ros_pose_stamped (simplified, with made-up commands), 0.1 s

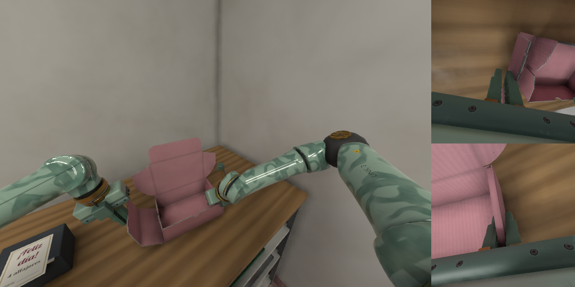R 563 -240 29, 65 0 -76, 1 -100 0, 10. L 560 61 85, 2 -28 -96, 2 -96 28, 7. Base. Camera 174 -43 485, 79 -42 -44, -47 -88 0
right_pose: {position: {x: 0.5628, y: -0.2401, z: 0.0291}, orientation: {x: -0.938, y: -0.004, z: -0.347, w: 0.001}}
right_gripper: {position: 0.0096}
left_pose: {position: {x: 0.5595, y: 0.0613, z: 0.0853}, orientation: {x: 0.990, y: 0.009, z: 0.006, w: 0.141}}
left_gripper: {position: 0.0071}
base: {forward: 0.0000, left: 0.0000, turn_left: 0.000}

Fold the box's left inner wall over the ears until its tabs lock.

right_pose: {position: {x: 0.5649, y: -0.2408, z: 0.0215}, orientation: {x: -0.935, y: -0.001, z: -0.356, w: 0.000}}
right_gripper: {position: 0.0091}
left_pose: {position: {x: 0.5609, y: 0.0341, z: 0.0994}, orientation: {x: 0.981, y: 0.018, z: 0.041, w: 0.188}}
left_gripper: {position: 0.0401}
base: {forward: 0.0000, left: 0.0000, turn_left: -0.001}
